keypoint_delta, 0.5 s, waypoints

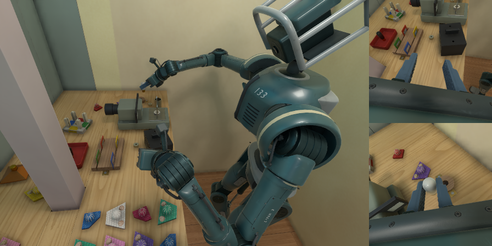R -194 489 981, -74 63 24, 30 -1 95, 22. L -71 432 417, -37 54 76, 93 28 25, 50. Base. Camera 1547, 4 60 80, 100 -7 0

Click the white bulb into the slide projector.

R570409413502500469482501452 B500500500
